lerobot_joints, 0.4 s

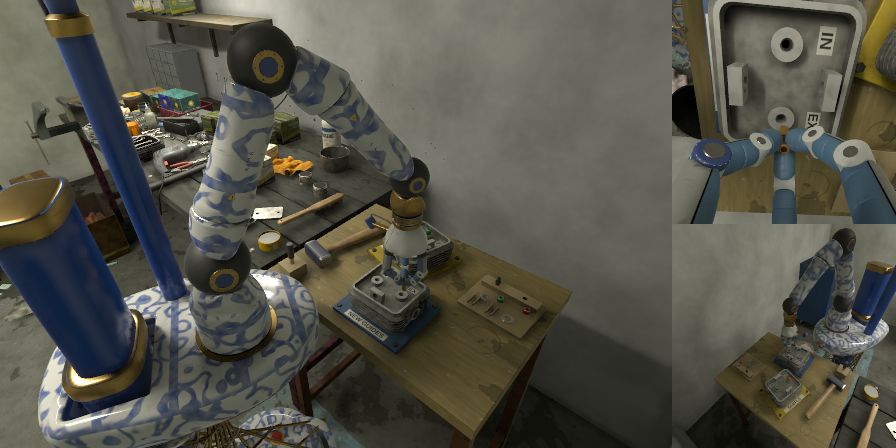R joints -6 16 -7 124 3 39 -3, 428 4 121, 2 0 -100, 100 2 2, 5, tips 0 -10 146, 9 5 146, -9 5 146. Torso joints 544. Base. Camera 111 -560 708, 23 79 -56, 95 -31 -5
{"j1.pos": -6.4, "j2.pos": 16.3, "j3.pos": -6.5, "j4.pos": 124.1, "j5.pos": 2.7, "j6.pos": 38.8, "j7.pos": -2.7, "grip.pos": 3, "thumb_x.pos": 0.0, "thumb_y.pos": -10.2, "thumb_z.pos": 146.3, "index_x.pos": 9.2, "index_y.pos": 4.9, "index_z.pos": 146.3, "middle_x.pos": -8.7, "middle_y.pos": 5.5, "middle_z.pos": 146.3, "t1.pos": 544.1, "forward.pos": 0.0, "left.pos": 0.0, "turn_left.pos": 0.0}

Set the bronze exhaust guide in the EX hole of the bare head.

{"j1.pos": -6.5, "j2.pos": 16.3, "j3.pos": -6.4, "j4.pos": 124.6, "j5.pos": 2.7, "j6.pos": 38.8, "j7.pos": -2.6, "grip.pos": 0, "thumb_x.pos": 0.0, "thumb_y.pos": -4.4, "thumb_z.pos": 142.6, "index_x.pos": 0.2, "index_y.pos": 1.9, "index_z.pos": 142.3, "middle_x.pos": -1.7, "middle_y.pos": -0.5, "middle_z.pos": 142.3, "t1.pos": 544.1, "forward.pos": 0.2, "left.pos": 0.1, "turn_left.pos": 0.0}
